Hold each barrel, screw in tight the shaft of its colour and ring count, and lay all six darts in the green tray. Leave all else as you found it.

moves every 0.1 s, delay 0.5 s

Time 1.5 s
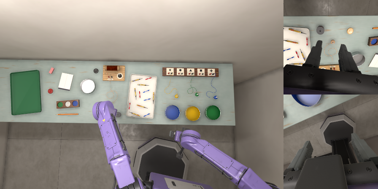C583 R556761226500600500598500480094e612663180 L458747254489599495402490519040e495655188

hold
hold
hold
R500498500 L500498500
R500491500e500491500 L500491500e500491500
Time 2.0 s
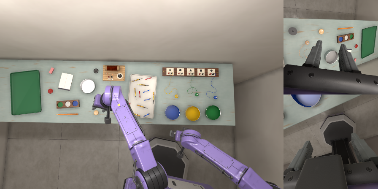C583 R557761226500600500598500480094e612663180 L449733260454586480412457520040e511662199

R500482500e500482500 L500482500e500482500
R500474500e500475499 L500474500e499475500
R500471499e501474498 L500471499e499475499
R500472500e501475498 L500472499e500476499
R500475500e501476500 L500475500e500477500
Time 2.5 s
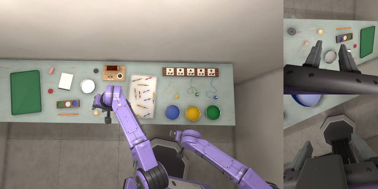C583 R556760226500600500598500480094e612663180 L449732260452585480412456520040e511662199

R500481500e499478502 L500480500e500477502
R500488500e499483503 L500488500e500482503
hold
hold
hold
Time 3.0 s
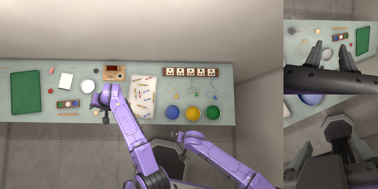C583 R556748226500600500598500480094e613653179 L448720260452586480412456520040e511652199

hold
hold
B500500501
B500500505
B500500512
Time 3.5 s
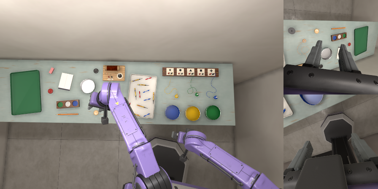C583 R556744226500600500598500480094e612646180 L448716260452586479412456520040e511646199

B500500520
B500500527
L499500499 B500500534
L499500499 B500500541
B500500548
B500500554
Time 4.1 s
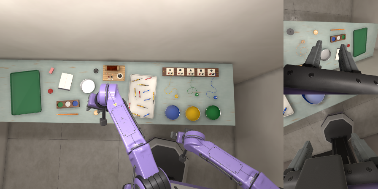C583 R555744226500600500598500482094e612646181 L446716258453585478412456518040e511646199

R499500499 L499500499 B500500560
B500500565
B500500569
B500500573
B500500576
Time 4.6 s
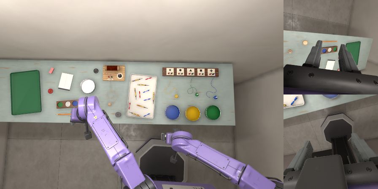C583 R541744226500600500600500497094e605646189 L429716240456585472410456505040e502646193

B500500579
L500500499 B500500582
B500500584
B500500585
L500499499 B500500584
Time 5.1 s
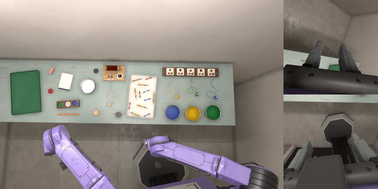C583 R519744220500600500597500522094e591646200 L406716206465586462412456482040e490646179

R500500500 B500500584
B500500583
B500500581
B500500578
B500500575
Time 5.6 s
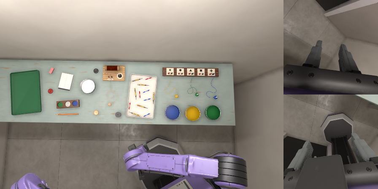C583 R494744206500600500586500551094e569646209 L392716158479586453422456456040e480645158

B500500572
B500500567
L500500501 B500500562
B500500557
B500500551
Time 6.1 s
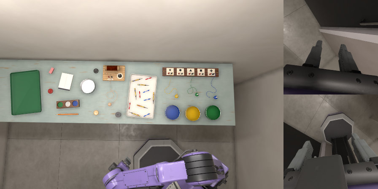C583 R477744188500600500569500573094e546647212 L392716114492586449437456436040e477645136

B500500544
L500499501 B500500537
B500500531
L500499502 B500500524
B500500516
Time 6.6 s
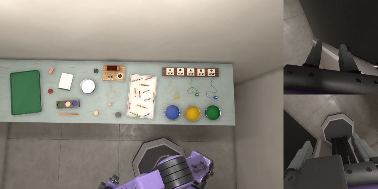C583 R466744167500600500547500588094e528647208 L403716073506586449456456422040e479645118

R501500502 L500500502 B500500508
B503500502
B510500500
R499500501 B522500499
B533500500
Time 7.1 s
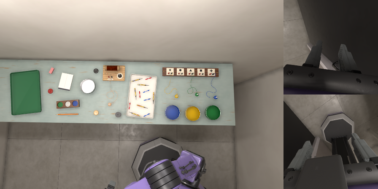C583 R463744156500600500536500593094e519646204 L412716056512586450466456417040e482646108

B544500500
R496501501 B552500500
B559500500
B563500500
B565500500
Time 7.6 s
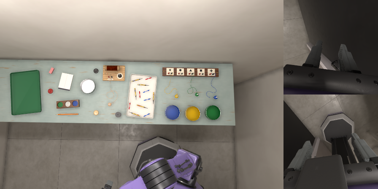C583 R459743158499600500535500594094e514646206 L408715057512586450467456417040e478646109

B566500500
B564500501
B560500501
B554500500
B546500500
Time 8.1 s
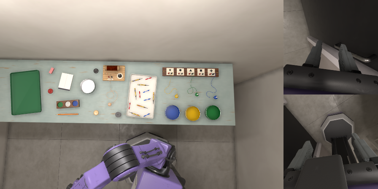C583 R429744169500600500535500594094e487646216 L379716068513586450467456417040e452646119

B536500500
B525500500
B513500500
B504500498
B500500493
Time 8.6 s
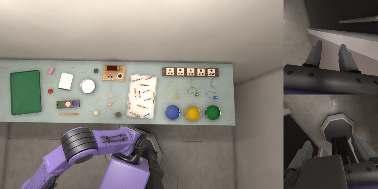C583 R398744180500600500535500594094e456646228 L348716079513585450467456417040e421646131

B499500484
B499500475
R499501502 L498500503 B500500466
B500500459
B500500452
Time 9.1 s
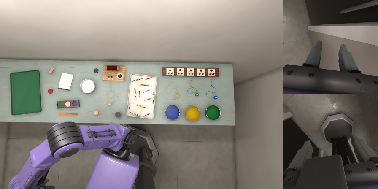C583 R390744184500600500536500593094e445646232 L339716083513585450466456417040e410646135

B500500445
B500500439
R500500501 L500500501 B500500434
B500500429
R501500501 L500500501 B500500424
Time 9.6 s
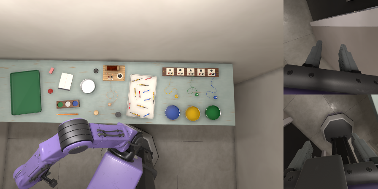C583 R393744194500600500546500589094e452646235 L331716100507586449457456421040e407646142

B500500421
L501499501 B500500419
B500500418
B500500417
B500500416
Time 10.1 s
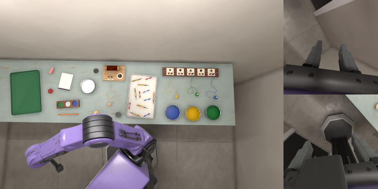C583 R403744214500600500566500575094e469646239 L320716137494586449439456434040e404646159

B500500417
B500500420
B500500423
B500500426
B500500431
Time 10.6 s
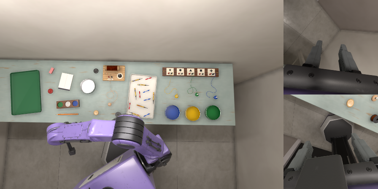C583 R422744234500600500586500551094e492646238 L319716187479585453422456456040e406646182

B500500436
B500500442
L499500499 B500500449
B500500456
B500500463
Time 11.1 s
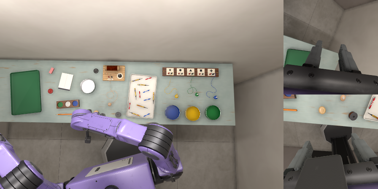C583 R445744247500600500597500524094e513646231 L333716232466585461413456480040e414646202

L499500499 B500500471
R499500500 B500500480
L499500499 B500500488
L499500498
hold
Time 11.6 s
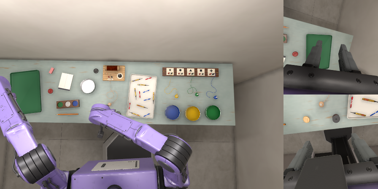C583 R462744252500600500600500505094e527646222 L349716259459585468410456498040e424646215

R499499499
L500500500
R500500500
hold
hold
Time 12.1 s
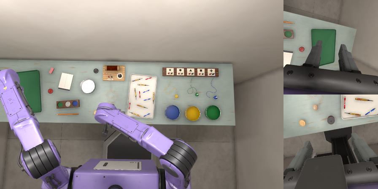C583 R466744253500600500600500499094e530646218 L354716265457585471410456502040e427646218

hold
R508502503500507503500
R518505508499515507500
R532509515498525513500
R542512520496533517500
R548514523494538519500
R550514524491539519500
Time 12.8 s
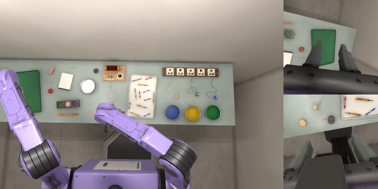C583 R466744253500600500600500499094e530646218 L354716265457586471410456502040e427646218

R549514524488538519500e562518504
R549513523486538519500e564525504
R549513523484537519500e562531501
R550513523482535519500e558534498
R550513524479534519500
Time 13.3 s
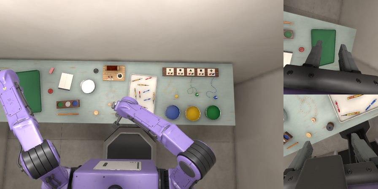C583 R481748260479598499589519458094e546646218 L354716265457586471410456502040e427646218

R548512523478531519500
R539510519481525516500
R529507514486518511500
R515504507492510506500
hold
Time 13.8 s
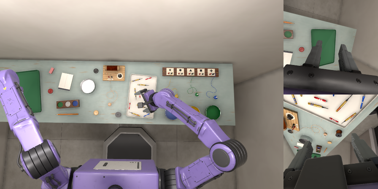C583 R504754272448586499539523411094e576658220 L354716265457586471410456502040e427646218

R500500500
hold
hold
L502501500
L506506502501498499500e497500499
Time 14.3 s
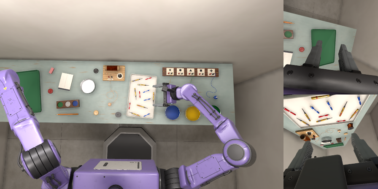C583 R521759280430571500500500400094e590671218 L354716265457585471410456502040e427646218

R500500500 L516515505503494497500e492498499
L528525509505490494500e486497498
L542532511506487492500e482496496
L556534512507484491500e477495495
L568531512507481490500e474494493
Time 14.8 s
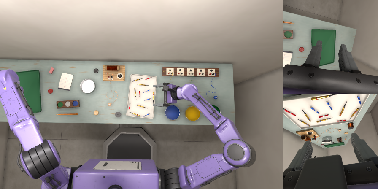C583 R521759280430571500500500400094e590672218 L354716265457586471410456502040e427646218

L576525510507480490500e472495492
L579517507506480490500e471496491
L577507503505481490500e472497490
L570499500504483491500e475498491
L558494498503486493500e478499491
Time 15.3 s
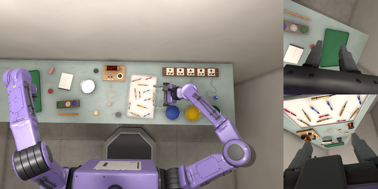C583 R521759280430571500500500400094e590672218 L369728269470591471408464484040e421644217

L544493497502489494500e483499493
L528494498502493496500e488499495
L513497498
L504499499500499499500
hold
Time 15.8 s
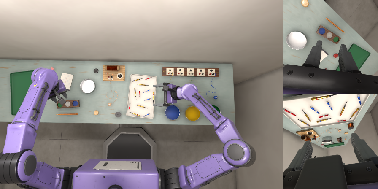C583 R521759280430571500500500400094e590672218 L401735273490596474413479456040e409642212

hold
hold
L500501500
L506507502500498499500e496503505
L517520504500495498500e492508514
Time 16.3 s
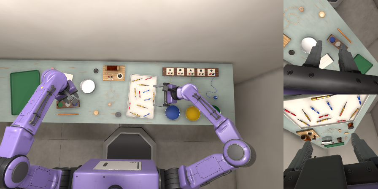C583 R521759280430571500500500400094e590672218 L416732272499597476418485444040e405642210

L532535506501490496500e487515524
L548546507501486494500e482523532
L562552506501481490500e476531537
L574551504501476485500e472539540
L581543502500470481500e469545537
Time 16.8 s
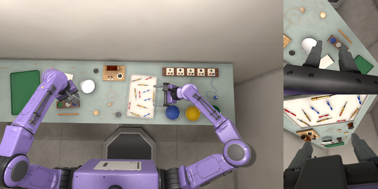C583 R521759280430571500500500400094e590672218 L418734272500597476419486443040e404642211

L583531502498467477500e468549533
L578516504496465475500e468551526
L568503507494465474500e470549519
L554494510493468476500e473544512
L539489510493474479500e478536507
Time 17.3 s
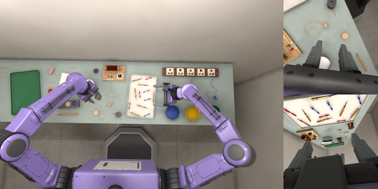C583 R521759280430571500500500400094e590672218 L444756275521596479437497422040e396654226

L525489509495481484500e484526503
L513493506497489491500e490515501
hold
hold
L500500500500500499500
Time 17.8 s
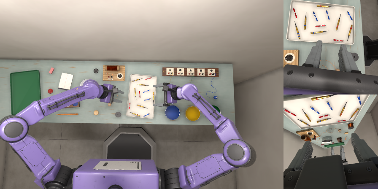C583 R521759280430571500500500400094e590672218 L477761278561579494487503401040e383676238

hold
R500500500501499499460
R500500500506493498460
R500501500513486495460
R500503499521476492464
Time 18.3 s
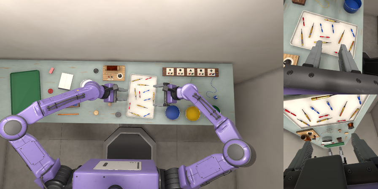C583 R521759280430571500500500400094e590671218 L481759280570572500500500400040e379683239

R499504499528467490500
R498506499531461489500e499502503
R497508499531459488500e498502504
R496509498529457488500e496501506
R495510498527456488500e493501509
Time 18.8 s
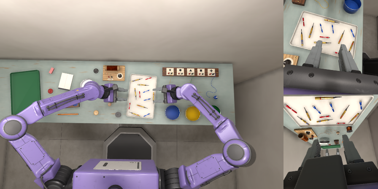C583 R521759280433574500512511401054e590671219 L481759280570571500500500400040e379684239

R494511498525455488500e492501510
R493512498524455488500e492502511
R493513498522454488500e491502512
R493514497521453488500e490503514
R493514497519452488500
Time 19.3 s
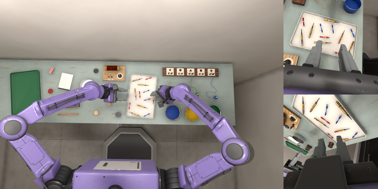C583 R520763279447585500571544444028e589671220 L481759280570571500500500400040e379684239

R493514497517451488500
R494513498514451488500
R494513498512450488500e488508515
R495513498510450489500
R496513498509449489500
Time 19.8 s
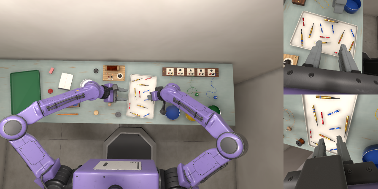C583 R517769278465594500590534526028e585673226 L481759280570571500500500400040e379684239

R497512498507449489500
R497511499505450489500e487509515
R498509499503458490500e489509512
R499508500502469493500e492508509
R500506500501483496500
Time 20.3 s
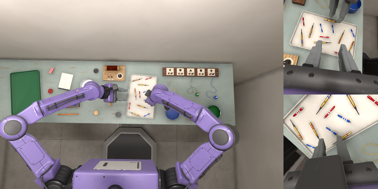C583 R514775277483599500543508590028e579676233 L481759280570571500500500400040e379684239

hold
hold
R500500499500500500500
hold
R500501500500500500486
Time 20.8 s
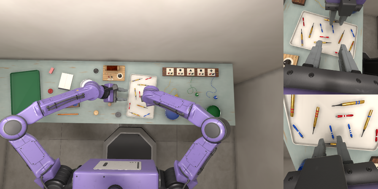C583 R513780277498600500480500598028e573679239 L481759280570571500500500400040e379684239

R500505501
R499512502
R499519503500500499500
R499522502
R500520501
R500514500
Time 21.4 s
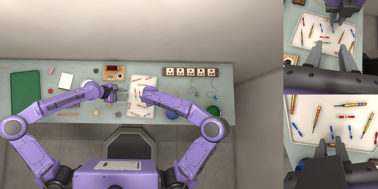C583 R513781277499600500474500596014e573680239 L481759280570571500500500400040e379684239

R500507500
hold
hold
hold
R500501500
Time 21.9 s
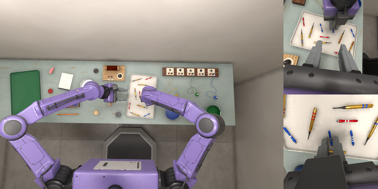C583 R512789278500600500474500596014e570683243 L481759280570571500500500400040e379684239

R500502500
R500503500
R500503500
R500503500
R500503500
R500503500
R500500500
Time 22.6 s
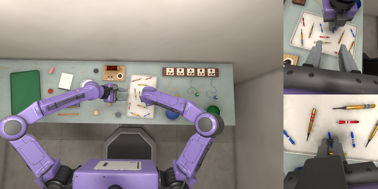C583 R513791278500600500474500596014e569685243 L481759280570571500500500400040e379684239

hold
hold
hold
hold
hold
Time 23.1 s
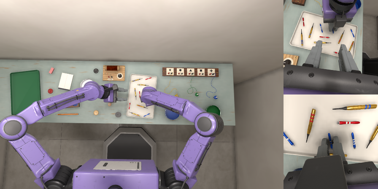C583 R512792278500600500474500596014e569685244 L481759280570571500500500400040e379684239

R500500500500500500486
hold
hold
hold
R501497500 L500500500502502501488
R501490500 L500500500509508502500
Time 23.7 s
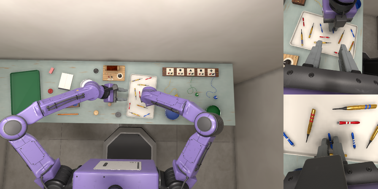C583 R512792278500600500474500596014e569685244 L481759280570571500500500400040e379684239

R503478500 L500501500517516504500
R508462500 L500502500526526506500
R515449501e521478477 L501503501532533508500
R521443501e526478472 L502504502534536509500
R526442501e526480469 L503505502534537510500e507502505
R529442501e524482468 L503505502533538511500
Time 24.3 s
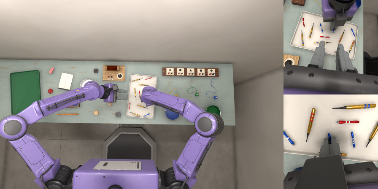C583 R513790278500600500474500596005e569684243 L481759280569572500496504400028e379683239

R528447502e520486471 L503506502531540511500
R523457501e515490477 L504505503530540511500
R516471501 L505507503529541512500
R508485501 L506508504528541513500
L506508504526542513500
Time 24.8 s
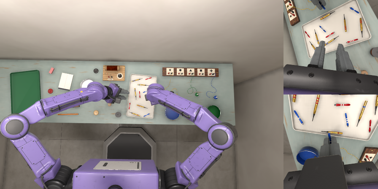C583 R520768278500600501474499596005e579674232 L482760281560580504447544428028e382683241

L506508503525543514500e513507508
R500500500 L506509503524543514500
L507508503523544515500
L507509503521544515500e518506508
L507509504519545516500e518508508
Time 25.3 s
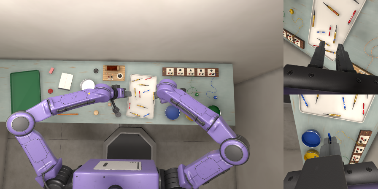C583 R529750279500600500474500596005e586670222 L483763282549587509413550495028e387684244

L506510503518545516500e518509508
L506509504517546517500e519507507
L506509503516546517500e519506506
L506509503514547518500e520508506
L506509503513547518500e519507505
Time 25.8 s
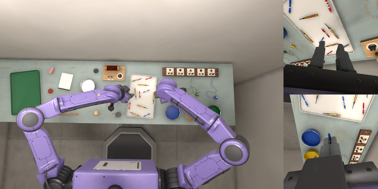C583 R529750279500600500474500596005e586670222 L487768284535593515435513575028e394687248

L505509503511547518500e519509505
L504509503510547519500e519508504
L504508502508547519500e518507503
L503508502507547520500e520509503
L502508502505547520500e517508502
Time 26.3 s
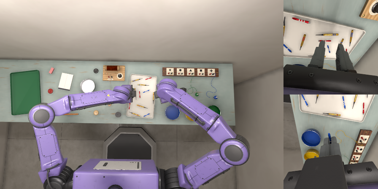C583 R529750279500600500474500596005e586670222 L490772286521596519506480598028e403691251

L502508501504543519500e517509502
L501507501503534515500
L501506500502523510500
L500504501501511505500
hold
